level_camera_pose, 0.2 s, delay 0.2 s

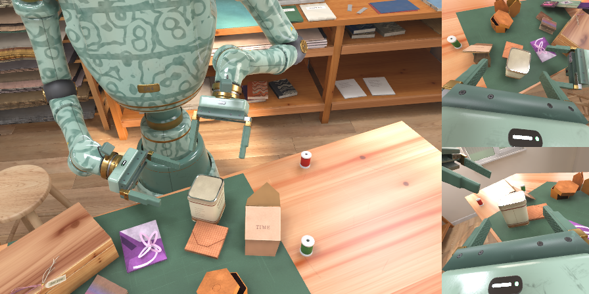R -168 634 591, 94 17 -28, -28 1 -96, 110. L -42 568 627, -20 67 -72, -96 2 28, 110. Camera 727, -4 67 75, 100 6 0
R458658398594517472472501404110 L489642407480567428404502528110

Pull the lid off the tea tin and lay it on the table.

R459660398594518471471501404110 L488643407479566428404502529110
